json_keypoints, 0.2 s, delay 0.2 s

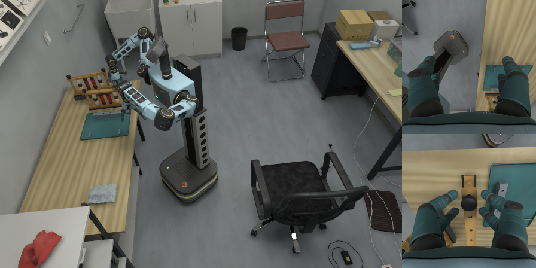R 187 -510 967, 0 0 -100, 60 80 0, 38, tips 19 -26 131, 19 28 131, -19 27 132, -19 -28 131. L 349 36 1126, 0 0 -100, 81 -59 0, 112, tips 19 66 131, 19 -66 131, -19 -66 131, -19 66 131. Base. Camera 784 1250 2262, -41 -54 -74, -76 65 -5
{"right": {"points": [186.8, -509.8, 1087.3, 169.4, -533.4, 967.4, 204.3, -486.9, 967.3], "thumb": [18.9, -26.0, 131.0], "index": [18.6, 28.4, 131.2], "middle": [-18.6, 26.9, 131.5], "ring": [-18.6, -28.2, 131.0]}, "left": {"points": [349.1, 36.6, 1246.0, 402.2, -2.3, 1126.1, 295.8, 75.2, 1126.0], "thumb": [18.5, 66.1, 131.0], "index": [18.6, -66.1, 131.0], "middle": [-18.6, -66.1, 131.0], "ring": [-18.6, 66.1, 131.0]}, "base": [0.0, 0.0, 0.000]}

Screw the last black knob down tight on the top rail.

{"right": {"points": [204.4, -521.3, 1126.7, 187.9, -544.0, 1006.8, 221.1, -499.5, 1006.7], "thumb": [19.0, -25.7, 131.0], "index": [18.6, 26.4, 131.1], "middle": [-18.6, 26.3, 131.7], "ring": [-18.6, -26.2, 130.9]}, "left": {"points": [348.6, 36.9, 1246.2, 401.8, -2.0, 1126.2, 295.3, 75.5, 1126.1]}}
